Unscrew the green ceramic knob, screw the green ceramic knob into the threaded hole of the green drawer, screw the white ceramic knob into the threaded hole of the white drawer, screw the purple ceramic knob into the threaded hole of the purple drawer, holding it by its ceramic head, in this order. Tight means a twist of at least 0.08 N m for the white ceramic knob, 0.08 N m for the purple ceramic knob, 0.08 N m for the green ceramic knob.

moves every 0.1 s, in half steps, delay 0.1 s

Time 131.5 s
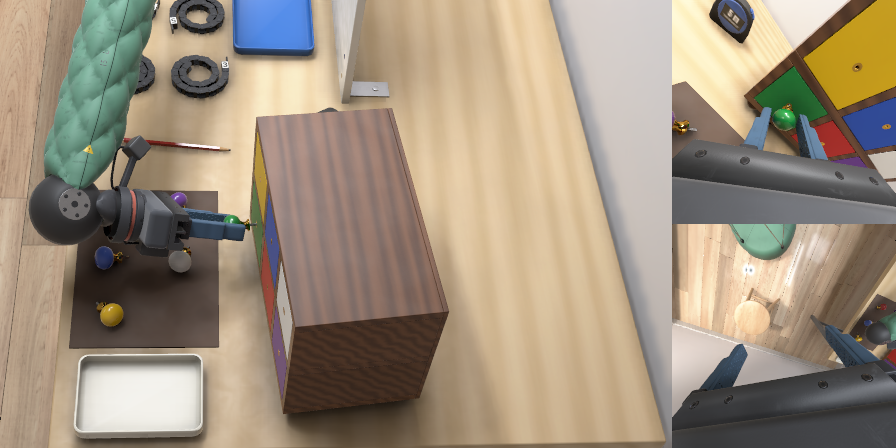C553 R356710441500600500579500562110e258663363 L500790464593532517535426442036e456721571

L496496499390464478500e491550504
L496496499390464478500
L498496500392464480500
L498496502411472484500e492538500
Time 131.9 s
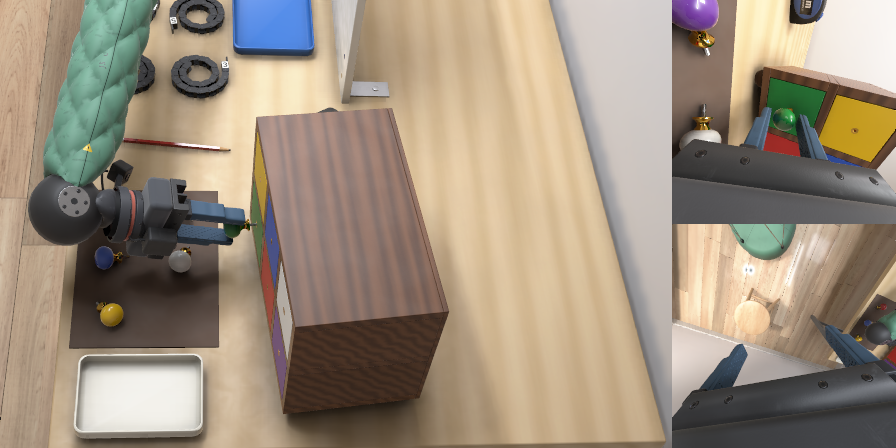C553 R356710441500600500579500562110e258663363 L500790464593531517529405513036e455728573

L498496502445484489489
L498496500489496496500
L498496500532510504500
L498496500571524512500
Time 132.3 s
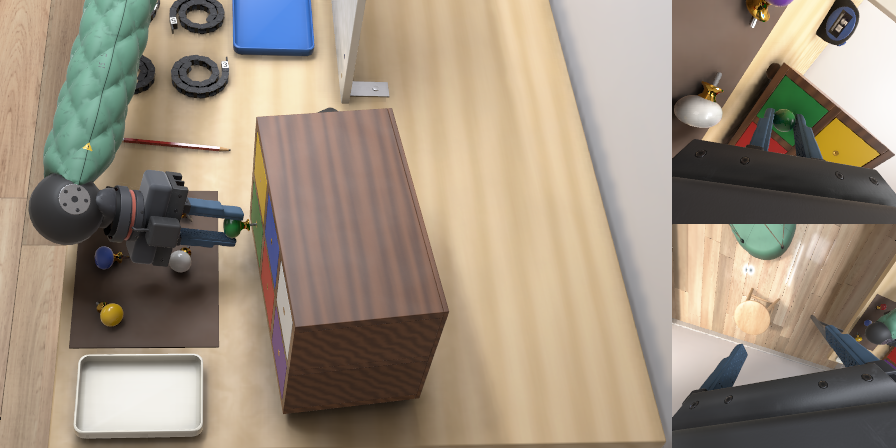C553 R356710441500600500579500562110e258663363 L500790464594531517521411541028e454732575

L498496500598534518500e509464473
L498496500612536520500
L496496499612536520500e509460465
L496496499610536520500
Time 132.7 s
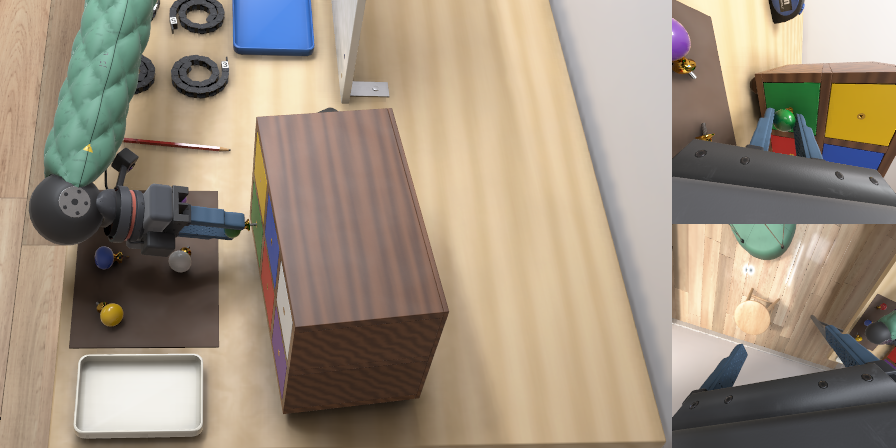C553 R356710441500600500579500562110e258663363 L500790464594531517535412469028e456725572

L496496499614538521500e507460465
L498496500612538520500
L498496500612538520500e506456460
L498496500612538520500
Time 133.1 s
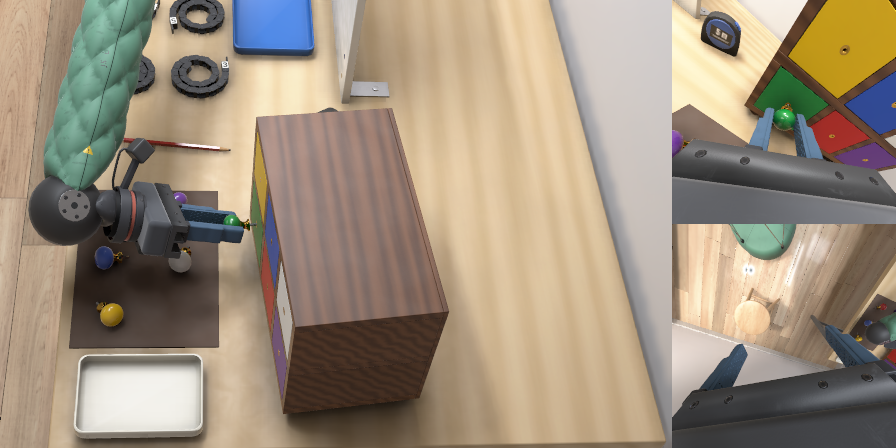C553 R356710441500600500579500562110e258663363 L500790464593531518524482405029e457713566

L498494500610538520500
L498494498612538520500e502452458
L498494498610538520500
L498494498610538522500
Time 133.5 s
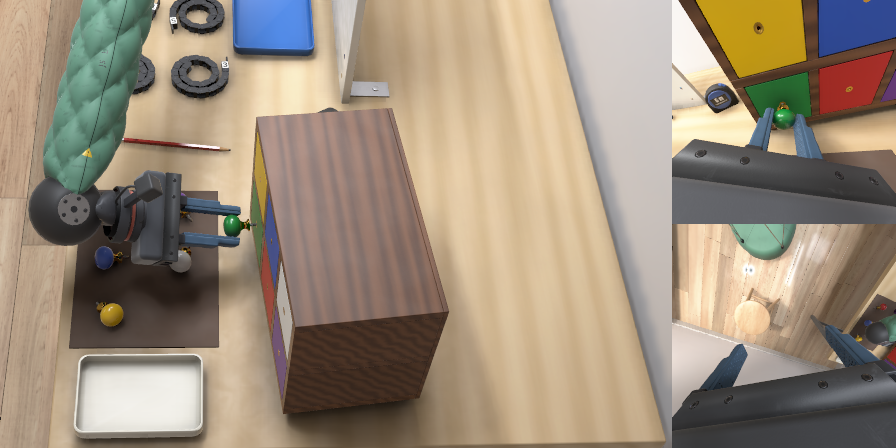C553 R356710441500600500579500562110e258663363 L500790465594531518495560420029e458703560

L498496498612538522500e496450446
L498496498612538520500
L498496498610538520500
L496496497610536522500e489444434
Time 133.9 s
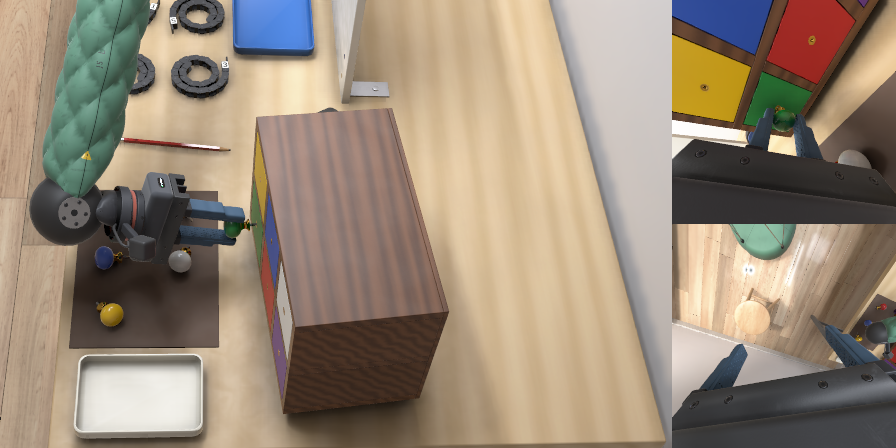C553 R356710441500600500579500562110e258663363 L500790464594531517470595494028e457691552

L498496500598532520510
L496496499522508504508
L496496499437480487500
L498496502396466481500
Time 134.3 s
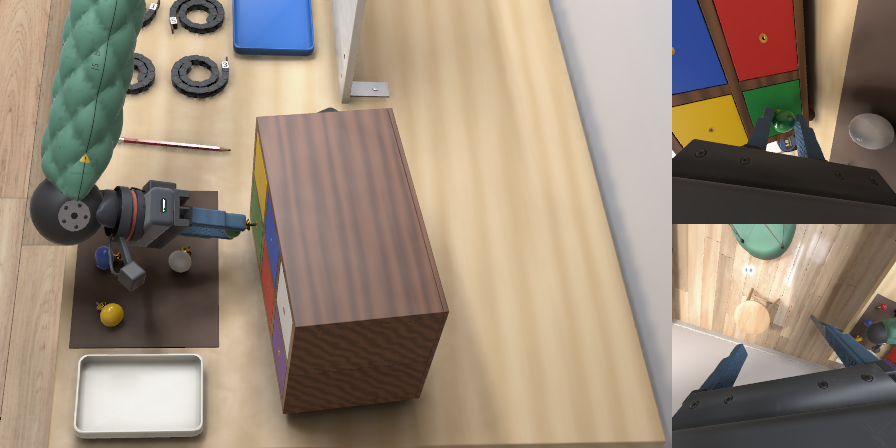C553 R356710441500600500579500562110e258663363 L500790464593531517467593513036e457687549

L499496504388464480500e507564534
L498496502388464478500
L496496499388462478500
L496496499390464480500
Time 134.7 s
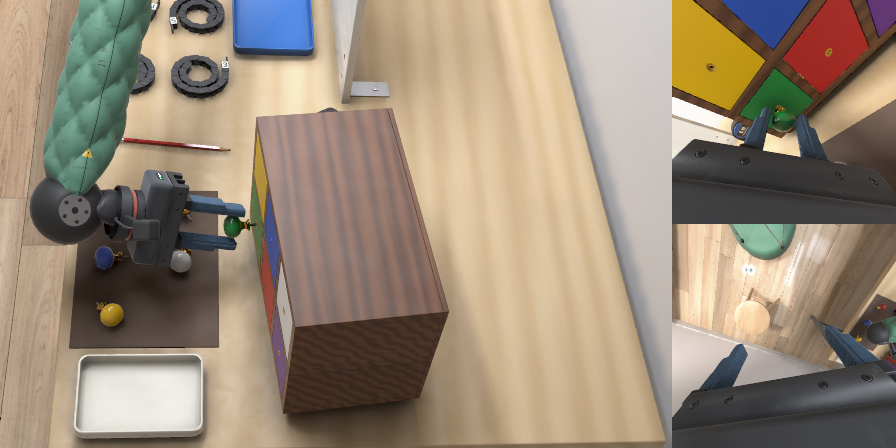C553 R356710441500600500579500562110e258663363 L500790464593531517488573433036e458700559

L498496500390464478500e500556522
L498496502390464478500
L498496502388462478500
L498496502388462480500e495552513
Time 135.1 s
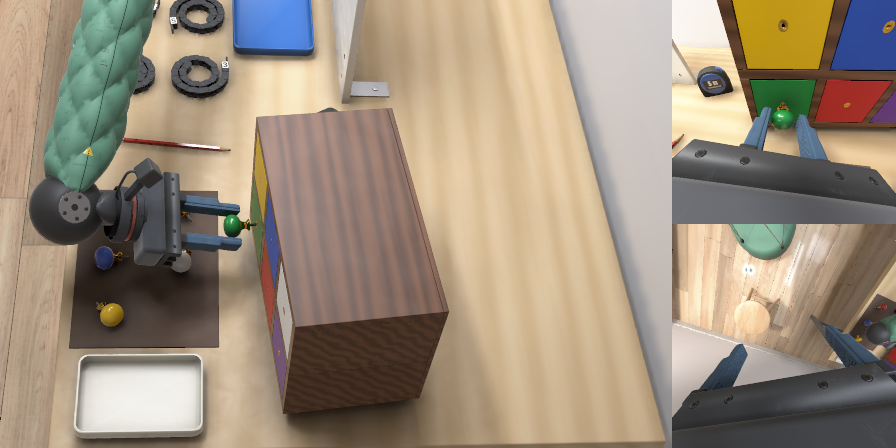C553 R356710441500600500579500562110e258663363 L500790464593531517515511402036e458708564

L498496500388464480500
L498496500390464478500
L496498501388464478500e493552507
L496496499390464478500
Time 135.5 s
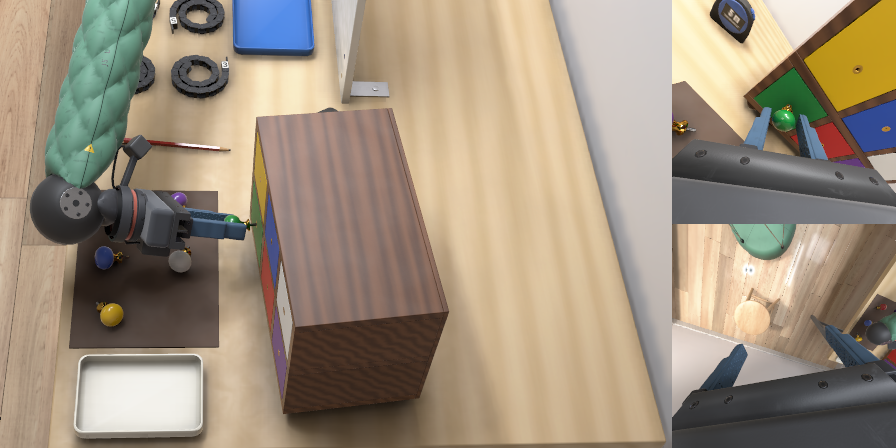C553 R356710441500600500579500562110e258663363 L500790464593531517535426442036e456721571

L498496500390464478500
L498496502390464480500e491546504
L496496501392464480500
L496496499418472484500
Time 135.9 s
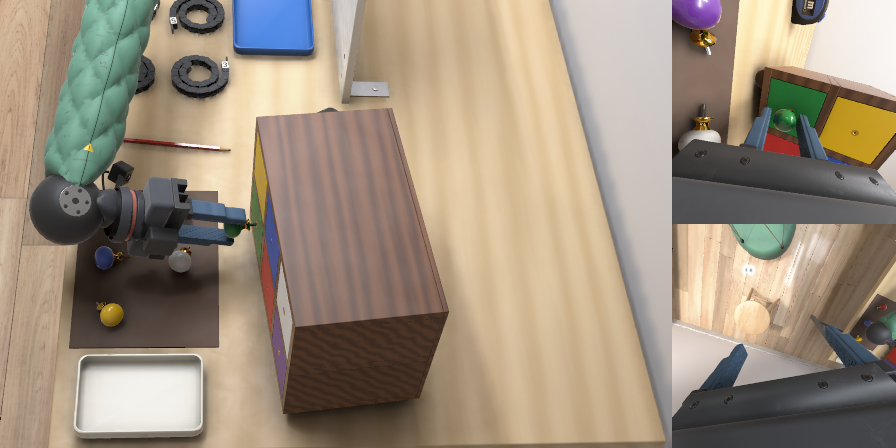C553 R356710441500600500579500562110e258663363 L500790464593531517527407524036e454730574

L498498502447482489489
L498496500488498498500
L498494500529512506500e503490484
L496496499571524512500
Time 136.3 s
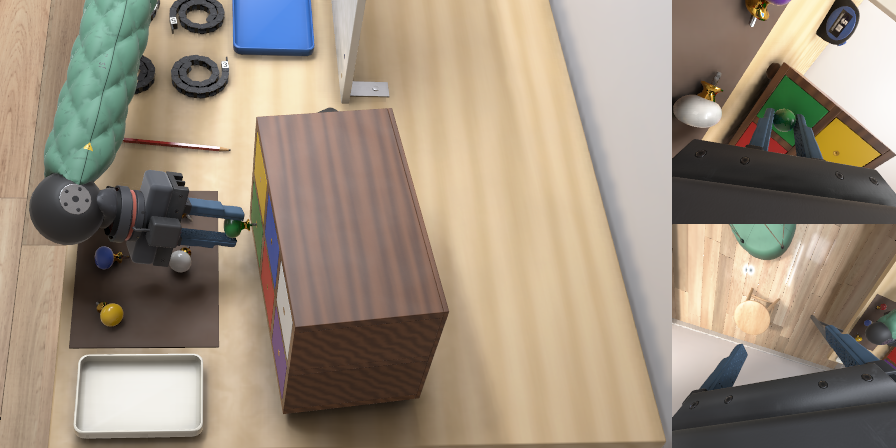C553 R356710441500600500579500562110e258663363 L500790464593531517522412541028e454733575

L498496500598532518500e510464471
L498496500608536520500
L498496500612538520500e510456471
L498496500614538521500
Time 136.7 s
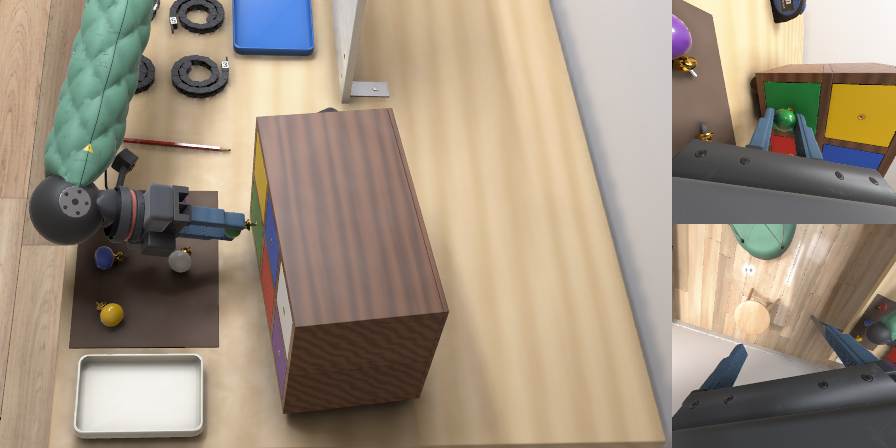C553 R356710441500600500579500562110e258663363 L500790464593531517535416458028e456723571

L498496500612538520500
L498494500610538520500e507458467
L498494500613538518500
L498494500613538518500
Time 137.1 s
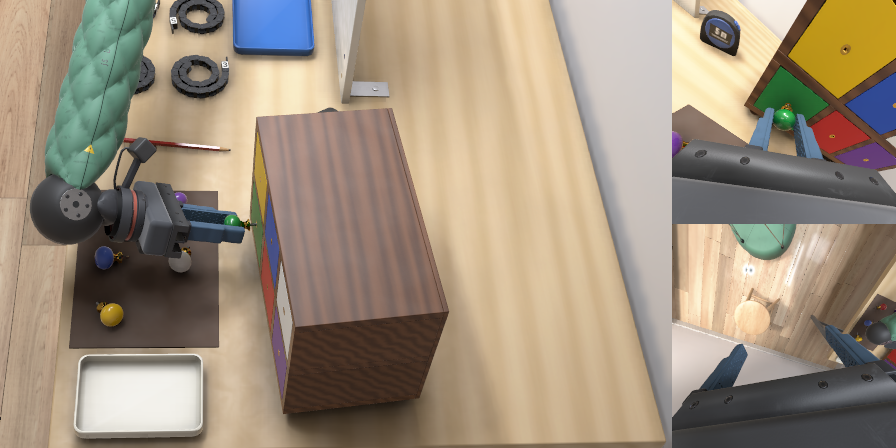C553 R356710441500600500579500562110e258663363 L500790464593531517524481405029e457713567

L498494500612538520500e504454462
L498494500612538520500
L498494498610538520500
Re506508499 L498494498612538520500e500452449
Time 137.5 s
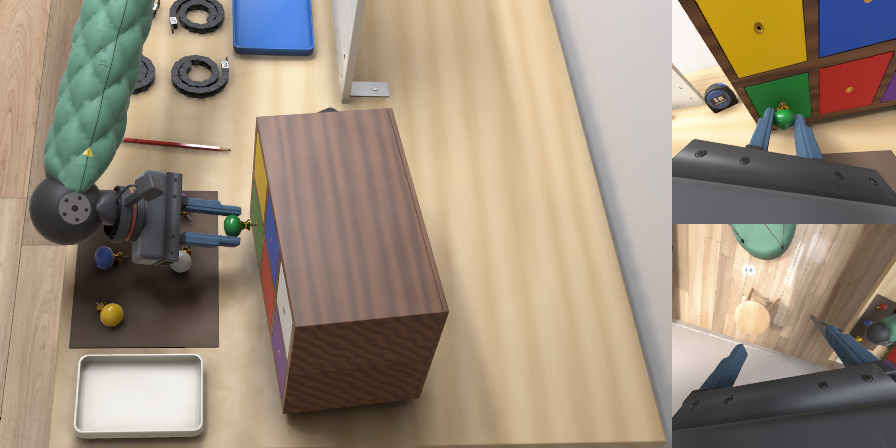C553 R356710441500600500579500562110e258663363 L500790465594531517499552415028e458705562

L498496498610538520500
L496496499614538521500
L496496499612538520500e492448437
L496496499612538522500
